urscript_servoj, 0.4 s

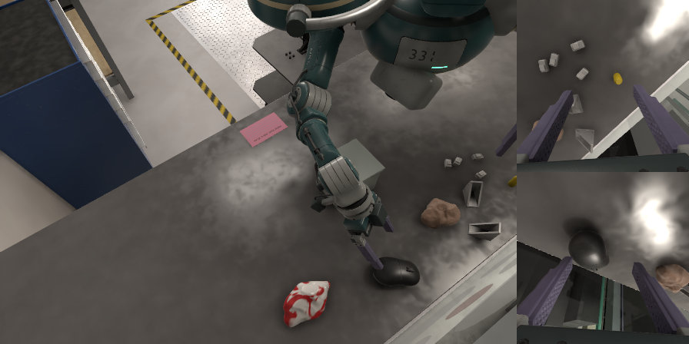R joints 58 12 -37 60 62 -83 -49, 474 -38 78, 16 51 -85, -97 25 -4, 80. L joints 45 77 -41 141 88 -100 60, 215 254 114, 0 0 -100, 0 100 0, 80. Torso joints 690. Camera 756 -179 781, -51 -19 -84, -21 97 -10
servoj([1.0119, 0.2056, -0.6513, 1.0469, 1.0752, -1.4462, -0.8621]) # right
rq_move(0) # right
servoj([0.7790, 1.3502, -0.7071, 2.4688, 1.5381, -1.7451, 1.0450]) # left
rq_move(0) # left
set_torso([0.690])

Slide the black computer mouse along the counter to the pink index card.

servoj([1.0065, 0.1307, -0.6427, 0.8454, 1.0393, -1.2521, -0.9605]) # right
servoj([0.7781, 1.3499, -0.7077, 2.4689, 1.5371, -1.7445, 1.0450]) # left
